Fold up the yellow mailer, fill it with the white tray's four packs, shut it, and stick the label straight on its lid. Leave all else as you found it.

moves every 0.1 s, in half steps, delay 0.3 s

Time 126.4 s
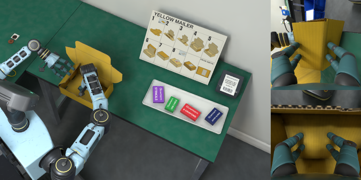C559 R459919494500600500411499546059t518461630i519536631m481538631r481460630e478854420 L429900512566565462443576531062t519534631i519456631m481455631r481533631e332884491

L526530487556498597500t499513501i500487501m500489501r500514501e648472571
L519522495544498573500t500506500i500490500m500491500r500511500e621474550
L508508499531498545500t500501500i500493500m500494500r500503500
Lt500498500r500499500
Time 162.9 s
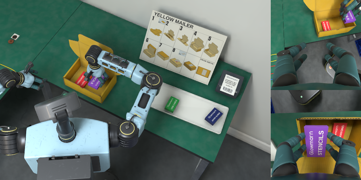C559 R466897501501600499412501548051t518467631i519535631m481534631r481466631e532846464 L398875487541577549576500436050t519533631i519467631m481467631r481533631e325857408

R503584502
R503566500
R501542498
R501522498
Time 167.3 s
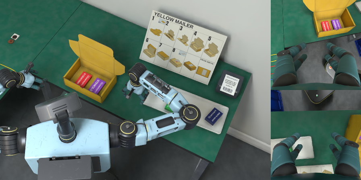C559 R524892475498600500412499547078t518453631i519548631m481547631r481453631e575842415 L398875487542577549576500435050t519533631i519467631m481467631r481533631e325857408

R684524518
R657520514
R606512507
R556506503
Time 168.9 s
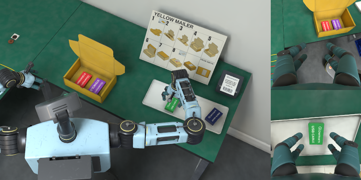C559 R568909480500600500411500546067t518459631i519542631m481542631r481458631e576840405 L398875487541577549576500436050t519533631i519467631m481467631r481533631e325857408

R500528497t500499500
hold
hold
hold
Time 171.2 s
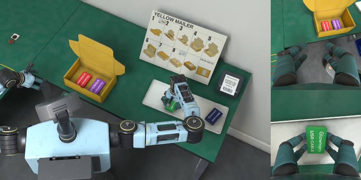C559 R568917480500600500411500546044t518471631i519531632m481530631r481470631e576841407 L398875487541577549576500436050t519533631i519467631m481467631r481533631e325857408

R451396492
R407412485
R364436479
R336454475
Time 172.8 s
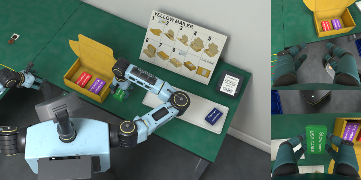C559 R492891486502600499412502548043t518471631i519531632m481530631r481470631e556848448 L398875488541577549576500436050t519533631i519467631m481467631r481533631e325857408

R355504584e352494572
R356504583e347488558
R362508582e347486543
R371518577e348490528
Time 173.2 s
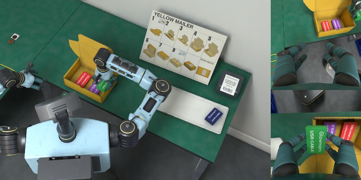C559 R473892497502600499412502548043t518471631i519531631m481530631r481470631e535849463 L398875487541577549577500436050t519533631i519467631m481467631r481533631e325857408

R405544560e382504514
R441572543
R476588527
R495592516
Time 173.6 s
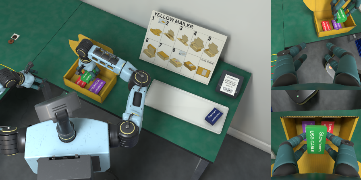C559 R452893510501600498412502548043t518471631i519531631m481530631r481470631e512848469 L398875487541577549577500436050t519533631i519467631m481467631r481533631e325857408

R501580508
R502564501
R501540498
hold
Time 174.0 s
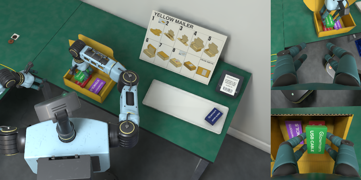C559 R447906515501600499412501548043t518471631i519531631m481530631r481470631e507853468 L398875487541577549576500436050t519533631i519467631m481467631r481533631e325857408

R503508500
hold
hold
hold
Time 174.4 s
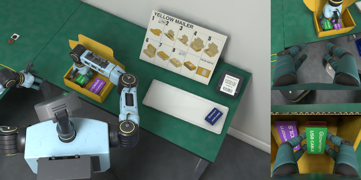C559 R447912515501600500412501548043t518471631i519531631m481530631r481470631e507855468 L398875487542577549576500436050t519533631i519467631m481467631r481533631e325857408

Rt500506499i500490498m500490498r500510498
Rt500501500i500501500m500501500r500501500
Rt500498500i500502500m500502500r500498500
Rt500496500i500504500m500504500r500496500
Rt500489500i500509500m500509500r500490500
Rt500478499i500520499m500520499r500480499
Rt500483500i500515500m500516500r500484500
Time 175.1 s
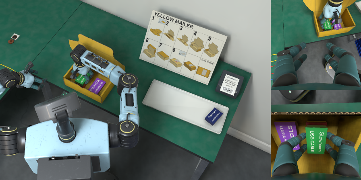C559 R447913515501600500412501548049t518469631i519534631m481533631r481468631e507855468 L398875487542577549576500436050t519533631i519467631m481467631r481533631e325857408

Rt500491500m500510500r500490500
Ri500502500
hold
R501476496
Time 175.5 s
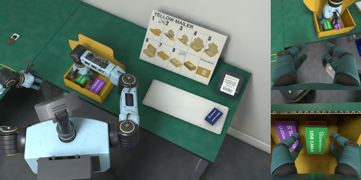C559 R447913515501600500412501548083t518450631i519549631m481549631r481451631e507855468 L398875487542577549576500436050t519533631i519467631m481467631r481533631e325857408

R499434492
R509400479
R528386461e552456502
R565404439e589466496
R609434420e632480481
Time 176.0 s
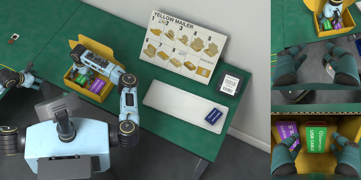C559 R447908515501600500412501548083t518450631i519549631m481549631r481450631e508853468 L398875487542577549576500436050t519533631i519467631m481467631r481533631e325857408

R643462406
R663480399
R670488397
R671490395
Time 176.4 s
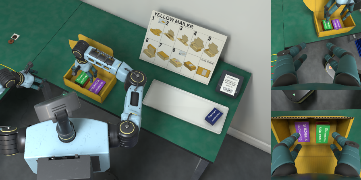C559 R456894506500600502412500548083t518450631i519549631m481549631r481450631e526849466 L398875487542577549576499435050t519533631i519467631m481467631r481533631e325857408

R671492393
R671492393
R677494398496502499500
R685496407496504499500
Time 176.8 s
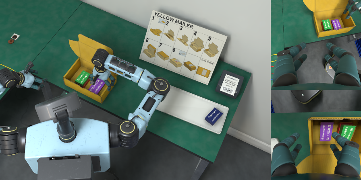C559 R481892492500600502412499548083t518450631i519549631m481549631r481450631e551849453 L398875487542577549576499435050t519533631i519467631m481467631r481533631e325857408

R693498423497506498500
R697504444497508498500
R699508460497512498500
R699510470497512498500e521462354
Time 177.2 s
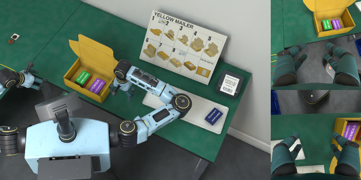C559 R508891477499600502413499549083t518450631i519549631m481549631r481450631e571845426 L398875487542577549576499435050t519533631i519467631m481467631r481533631e325857408

R699510476497514498500
R698510478500514497500
R700510479500514497500
R700512479500514497500
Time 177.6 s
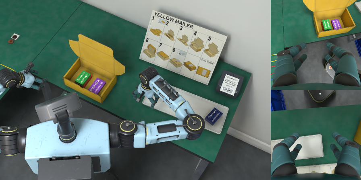C559 R538892471500600501415499553083t518450631i519549631m481549631r481450631e576838402 L398875487542577549576500435050t519533631i519467631m481467631r481533631e325857408

R700512479500514497500
R700512479500514497500
R700510479500514497500e500502500
R698510478500514497500e504514521
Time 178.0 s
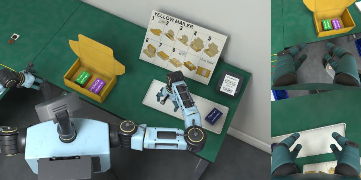C559 R568894468499600500419499559083t518450631i519549631m481549631r481450631e575835391 L398875487542577549576500435050t519533631i519467631m481467631r481533631e325857408

R698510478501514496500
R698512478501514496500
R667510481501512496500
R611506485
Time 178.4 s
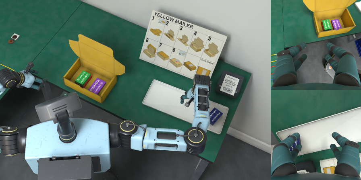C559 R597896466499600500424499565083t518450631i519549631m481549631r481450631e576836393 L398875487542577549576500435050t519533631i519467631m481467631r481533631e325857408

hold
hold
hold
hold
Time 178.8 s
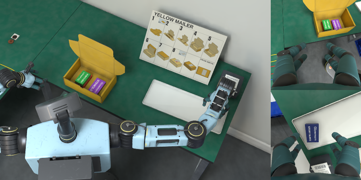C559 R622898463499600500428499569083t518450631i519549631m481549631r481450631e576839402 L398875488541577549576500436050t519533631i519467631m481467631r481533631e325857408

hold
R497528498t500505500i500496500m500496500r500504500
R495554496498496499500
R494572495t500505500i500496500m500496500r500504500
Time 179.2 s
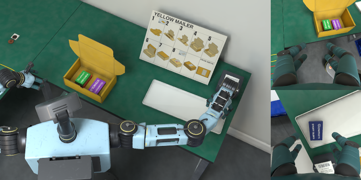C559 R623897463500600500428500569083t518450631i519549631m481549631r481450631e576839402 L398875487541577549576500436050t519533631i519467631m481467631r481533631e325858408

R494574495500496500500t500505500i500496500m500496500r500504500
R495564496i500496500m500496500r500504500
R497556498t500502500i500498500m500498500r500502500
R497548498t500506500i500491500m500490500r500510500
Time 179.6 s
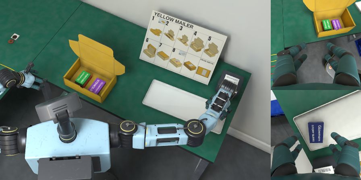C559 R622907463501600499427501568073t518456631i519545631m481546631r481454631e576839402 L398875487541577549576500436050t519533631i519467631m481467631r481533631e325857408

R497542498t500503500i500497500m500497500r500503500
R500528497t500507499i500490499m500490499r500510499
R500516497t500497500i500502500m500502500r500498500
Rm500503500r500497500
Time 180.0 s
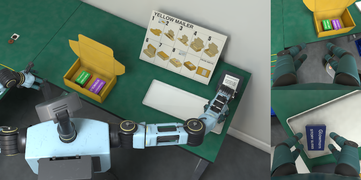C559 R622914462500600500426500568064t518460631i519541631m481540631r481460631e576841404 L398875487541577549576500436050t519533631i519467631m481467631r481533631e325857408

Ri500505500
hold
hold
hold
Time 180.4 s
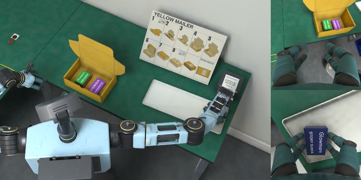C559 R622917462500600500426500568064t518460631i519540631m481540631r481460631e576841404 L398875487541577549576500436050t519533631i519467631m481467631r481533631e325857408

hold
R497496498
R496496499
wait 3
Rt500506500i500494500m500494500r500506500
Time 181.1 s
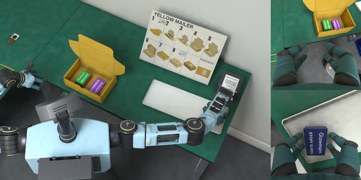C559 R622917462501600500426500568067t518459631i519542631m481541631r481459631e576841404 L398875487541577549576500436050t519533631i519467631m481467631r481533631e325857408

Rt500512500i500488500m500488500r500512500
Rt500512500i500488500
Rt500512500i500488500m500488500r500512500
Rt500502499i500496499m500496499r500503499
Rt500507499i500488498m500488498r500511498
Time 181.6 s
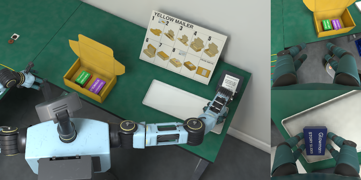C559 R622917462500600500426500568051t518467631i519535631m481534631r481466631e576841404 L398875487541577549576500436050t519533631i519467631m481467631r481533631e325857408

Rt500512497i500480495m500480495r500518495
Rt500514497i500478495m500479495r500521495
Ri500479495
hold
R498494499
R498476499
R498454499
R494420498
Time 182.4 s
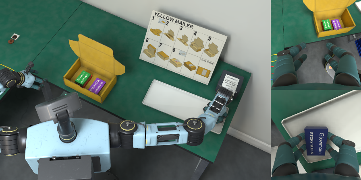C559 R622917462500600500426500568048t518468631i519533631m481533631r481468631e576841404 L398875487541577549576500436050t519533631i519467631m481467631r481533631e325857408

R484396498500498500500
R446398504500496500500
R404418506500494500500
R360444512500492500500e496484443
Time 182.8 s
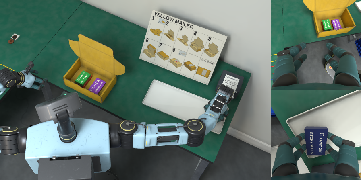C559 R621908463501600500426500568048t518468631i519533631m481533631r481468631e576839402 L398875487541577549576500436050t519533631i519467631m481467631r481533631e325857408

R332464513500490500500
R314476514499488502500
R306484513499488502500
R304486514499488502500
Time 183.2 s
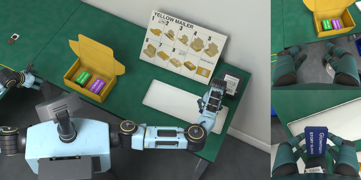C559 R604897465502600500424501565048t518469631i519533631m481533631r481468631e576836393 L398875487541577549576500436050t519533631i519467631m481467631r481533631e325857408

R304486514500488503500
R304486514499488504500
R304486514499488504500
R304488514499488504500
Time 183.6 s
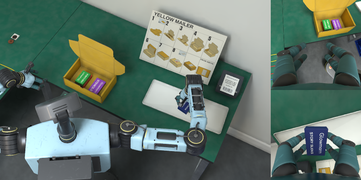C559 R576895467503600500420502560048t518469631i519533631m481533631r481468631e575835391 L398875487541577549576500436050t519533631i519467631m481467631r481533631e325857408

R302488515500486503500
R302488515500486503500
R304488516500488503500
R305490525500490503500e465544664
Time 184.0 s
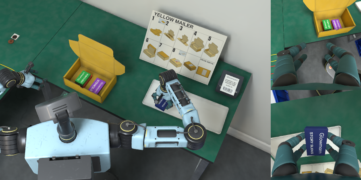C559 R546893470502600500417502555048t518469631i519533631m481533631r481468631e576837400 L398875487541577549576500436050t519533631i519467631m481467631r481533631e325857408

R308492537500490503500e440548677
R317494555e420540679
R329498569
R340502580
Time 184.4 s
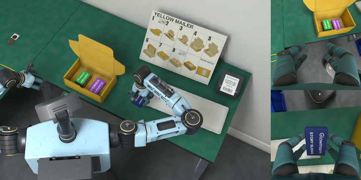C559 R517892474502600500414501550048t518469631i519533631m481533631r481468631e572844423 L398875487541577549576500436050t519533631i519467631m481467631r481533631e325857408

R348504584
R352506585
R355506584
R362512582
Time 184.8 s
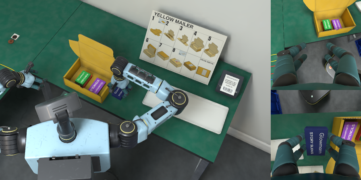C559 R493892486502600499413502549048t518469631i519533631m481533631r481468631e557849448 L398875487541577549576500436050t519533631i519467631m481467631r481533631e325858408

R374524576
R407550560
R445576541e442524518
R479592524e475530503
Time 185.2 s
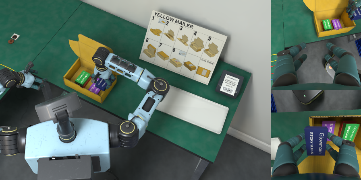C559 R472894499502600499413502549048t518469631i519533631m481533631r481468631e537851462 L398875487541577549576500436050t519533631i519467631m481467631r481533631e325858408

R496594512
R502582507
R502566501
R500542500
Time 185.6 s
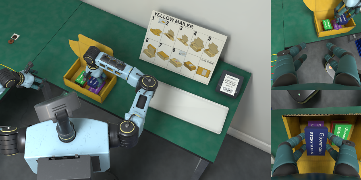C559 R465905505501600499413502549048t518469631i519533631m481533631r481468631e529854464 L398875487542577549576500436050t519533631i519467631m481467631r481533631e325857408

hold
hold
hold
hold
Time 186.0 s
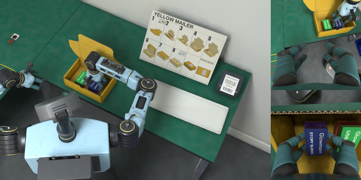C559 R465914506501600500413501549048t518468631i519533631m481533631r481468631e529858464 L398875487542577549576500436050t519533631i519467631m481467631r481533631e325857408

Rt500509498i500484497m500484497r500515497 L481498485502524494500t500495500i500505500m500505500r500495500
R502496497t500503499i500495499m500495499r500505499 L461496469506546489500
R499460494t500499500i500501500m500501500r500499500 L442492457507564485500i500504500
R496418489t500497500i500503500m500503500r500497500 L435488454511572483500t500495499i500509498m500508498r500492498
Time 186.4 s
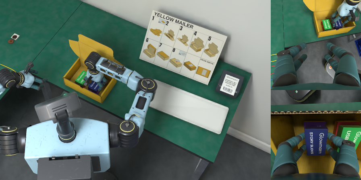C559 R465914506501600500413501549048t518468631i519533631m481533631r481468631e529858464 L398875487543577548575499434049t519533631i519468631m481468631r481532631e325857407

R485378470t500495500i500505500m500505500r500495500 L435486454510576480500t500500501i500501500m500501500r500499500
R475362447499500502500t500486500i500513500m500513500r500487500 L435484454512576479500t500500501
R472372422496506505500t500488500i500511500m500511500r500489500e506454505 L435484454512578479500t500501501
R480390408491514511500t500492500i500507500m500508500r500492500 L438486456510574480500
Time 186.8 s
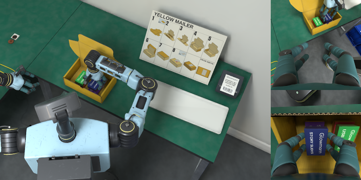C559 R464905504501600500413500549055t518465631i519536631m481536631r481465631e529855464 L389875480562571532548497412036t519527630i519475630m481474630r481526630e321845394

R517416414483530525500t500499500m500502500r500497500 L456490465510556485500
R559436432473544537500 L476494476505534491500
R598454450467556548500 L493496487
R619464461462564554500
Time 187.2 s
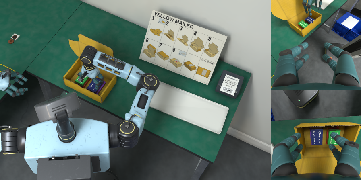C559 R461887493496600498416497554076t518454631i519546631m481546631r481455631e532849464 L379873474577563509512500401039t519528631i519472631m481472631r481528631e321845394

R627468468463566557500
R629470472461568559500 L501498496500502500500
R629470472463568557500
R631470473460568558500
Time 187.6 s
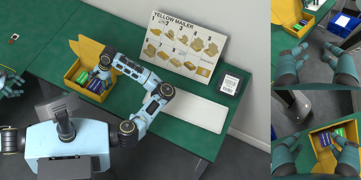C559 R475880486467594488438488578075t518455631i519546631m481546631r481454631e554852450 L378872472579561505506500400039t519528631i519472631m481472631r481528631e321847395

R629472472460568558500
R622472474464566556500 L501500498
R590478482473550540500
R556486490
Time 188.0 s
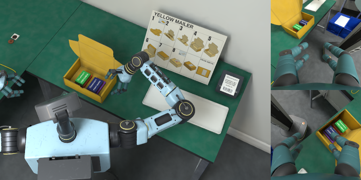C559 R494876481436576488472492596075t518455631i519546631m481546631r481454631e571848425 L378872472579561504505500400039t519528631i519472631m481472631r481528631e321847395

R524494496493514509500
R508498499
hold
hold
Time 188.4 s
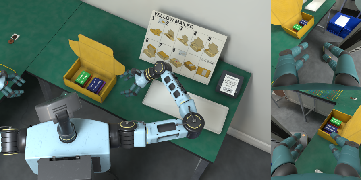C559 R505873479422562496495500600075t518455631i519546631m481546631r481454631e575840410 L378872472579561504505500400039t519528631i519472631m481472631r481528631e321848395

hold
hold
L498500496
R501500498
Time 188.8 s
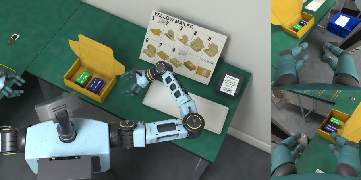C559 R505873479422562496495500600075t518455631i519546631m481546631r481454631e575839410 L378872472579561504505500400039t519528631i519472631m481472631r481528631e321848395

hold
hold
hold
hold
B502505493
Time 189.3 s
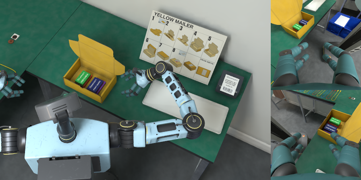C559 R505873479422562496495500600075t518455631i519546631m481546631r481454631e576839410 L378872472579561504505500400039t518528631i519472631m481472631r481528631e321847395

B506513480
L496500499 B510523465
B514531452
B518538440
B521544431
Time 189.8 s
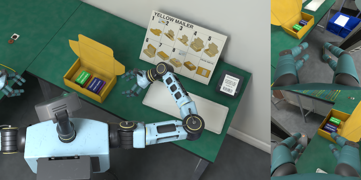C559 R506873478422562499499500600075t518455631i519546631m481546631r481454631e572839405 L379872476579562501501500400039t519528631i519472631m481472631r481528631e318847403

B523547426
B524549423
B525549423
B523547426
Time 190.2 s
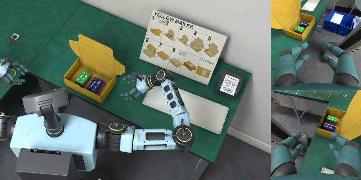C559 R506873474423562513516500599075t518455631i519546631m481546631r481454631e557839389 L380872494578561487484500401039t518528631i519472631m481472631r481528631e307847435

B521543432
B518537442
B514530453
B510521467
